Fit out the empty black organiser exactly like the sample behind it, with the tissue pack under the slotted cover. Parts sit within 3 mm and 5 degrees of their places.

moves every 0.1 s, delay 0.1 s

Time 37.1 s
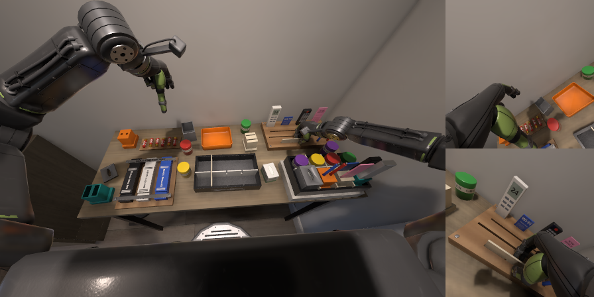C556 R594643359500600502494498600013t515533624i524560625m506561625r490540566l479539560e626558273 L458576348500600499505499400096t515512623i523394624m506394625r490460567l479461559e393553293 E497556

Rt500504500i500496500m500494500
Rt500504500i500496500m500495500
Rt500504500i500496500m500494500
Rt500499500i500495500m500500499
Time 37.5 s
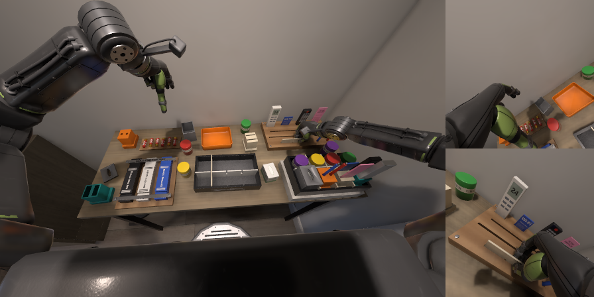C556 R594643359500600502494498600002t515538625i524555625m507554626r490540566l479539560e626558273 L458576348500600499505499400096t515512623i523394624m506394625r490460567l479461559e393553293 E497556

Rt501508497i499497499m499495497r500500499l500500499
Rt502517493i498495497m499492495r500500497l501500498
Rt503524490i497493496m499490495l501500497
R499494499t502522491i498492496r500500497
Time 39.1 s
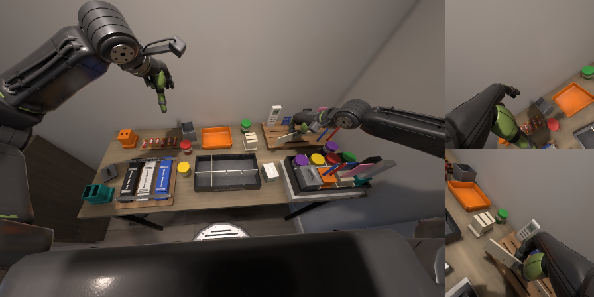C556 R577622351499600503459497591000t515540624i523554625m507553625r490541557l479540552e629552267 L458576348500600499505499400096t515512623i523394624m506394625r490460567l479461559e393553293 E497556

R468498484500481501500
R468498484500481501500e495497512
R469499483500481500500
R468499483501481500500
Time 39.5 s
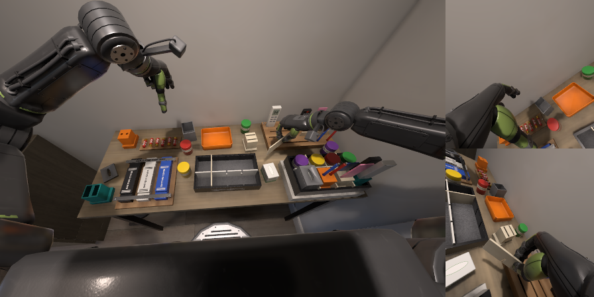C556 R562623343498600502432497573000t515540624i523554625m507553625r490542556l478541551e627552271 L458576348500600499505499400096t515512623i523394624m506394625r490460567l479461559e393553293 E497556

R468499483500481500500
R469498483500481501500
R469499483500481501500
R469499484500482500500e489499520
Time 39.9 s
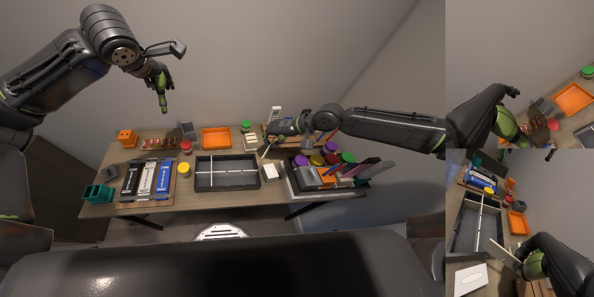C556 R548623336497600502414496550000t515540624i523554625m507553625r490542556l478542551e625553276 L458576348500600499505499400096t515512623i523394624m506394625r490460567l479461559e393553292 E497556

R468498484500482500500e486500521
R469498483501481500500e486502520
R469499483501481501500e484502521
R470499484500482501500
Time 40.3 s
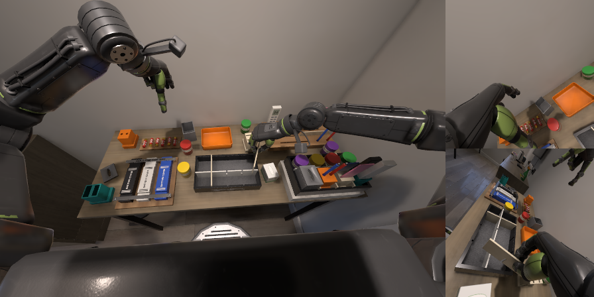C556 R534622330497600502403496524000t515540624i523554625m507553625r490542556l478542551e619552285 L458575348500600499505499400096t515512623i523394624m506394625r490460567l479461559e394553293 E497556

R472500485500483500500
R479505489500487500500
R488513493500493501500
R496513496
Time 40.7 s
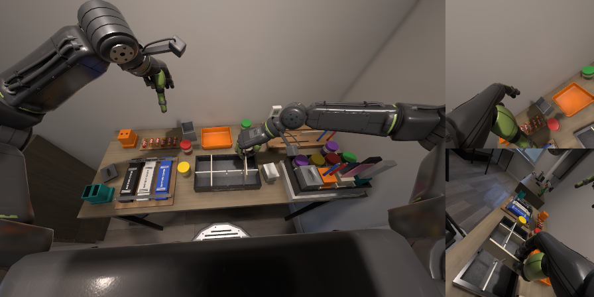C556 R522624324496600501400496499000t515540624i523554625m507553625r490542556l478542551e612554293 L458575348500600499505499400096t515512623i523394624m506394625r490460567l479461559e394553292 E497556

R499506498500499500500
hold
hold
hold
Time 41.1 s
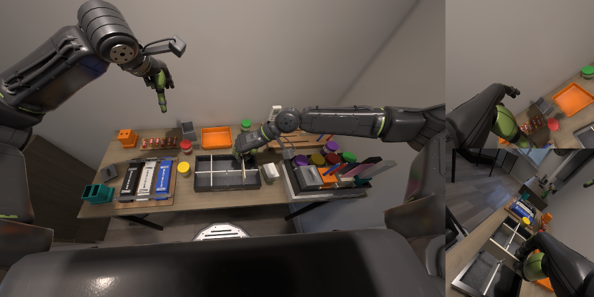C556 R521627323496600501400496496000t515540624i523554625m507553625r490542556l478542551e611556294 L458575348500600499505499400096t515512623i523394624m506394625r490460567l479461559e394553292 E497556

hold
Rt501520492i499492497r500501499
R501500499
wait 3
R500499499502500500500
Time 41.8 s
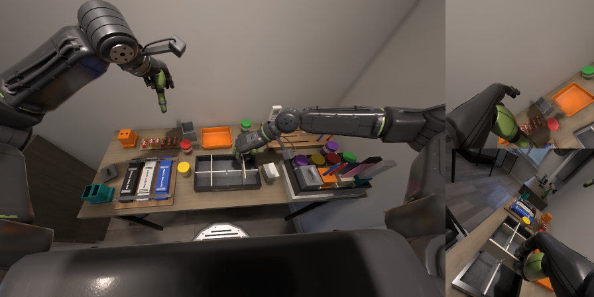C556 R521628323496600501400496496000t515540624i524554625m507553626r490543556l478542551e611556294 L458575348500600499505499400096t515512623i523394624m506394625r490460567l479461559e394553292 E497556

R500500498503499500500
R500500498503499501500
R500501498503499501500
R500501498503498501500
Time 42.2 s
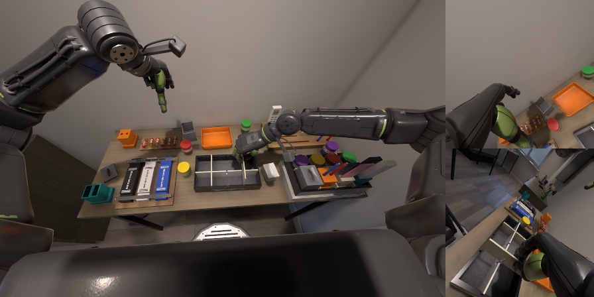C556 R521628323495600505400495495000t515540624i524554625m507553626r490543556l478542551e612556294 L458575348500600499505499400096t515512623i523394624m506394625r490460567l479461559e394553292 E497556

R499500498503498500500
R499500499
R500502499
R500505499
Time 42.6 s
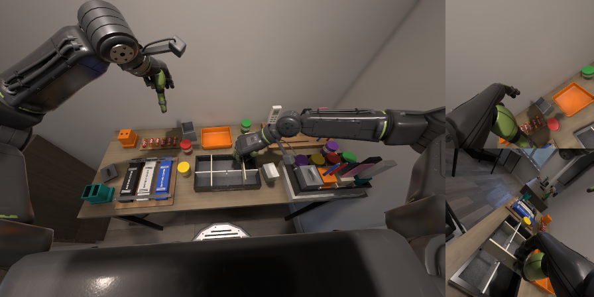C556 R521629323495600508400495493000t515540624i524554625m507553626r490543556l478542551e612556293 L458575348500600499505499400096t515512623i523394624m506394625r490460567l479461559e394553293 E497556

R500507499
R500506499
R500504499
R499502498
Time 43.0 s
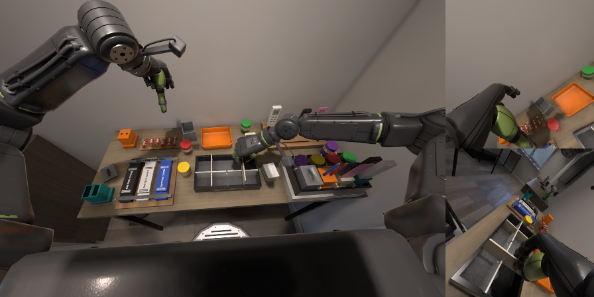C556 R521632323495600508400495493000t515540624i524554625m507553626r490543556l478542551e611558294 L458575348500600499505499400096t515512623i523394624m506394625r490460567l479461559e394553292 E497556

R499502498
R500502499498500500500
R500503501496500500500
R500501501497500500500
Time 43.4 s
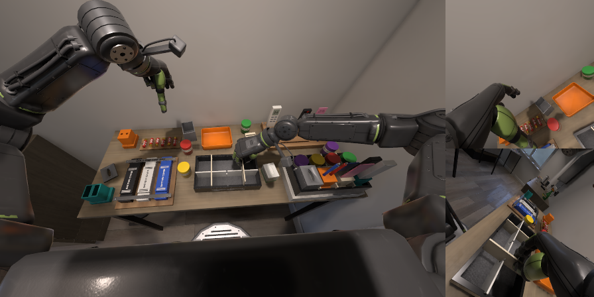C556 R521633323495600506400495493000t515540624i524554625m507553626r490543556l478542551e611559294 L458575348500600499505499400096t515512623i523394624m506394625r490460567l479461559e394553293 E497556

hold
hold
R500504499
R500509499499500501500e496503503
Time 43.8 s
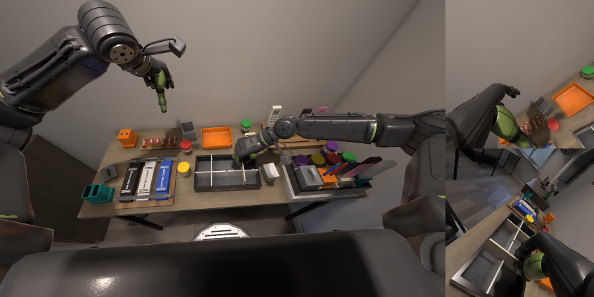C556 R521634323495600504400495493000t515540624i524554625m507553626r490543556l478542551e611560294 L458575348500600499505499400096t515512623i523394624m506394625r490460567l479461559e394553292 E497556

R500511499e496504503
R499511500e498507501
R499513499e496509502
R500513499
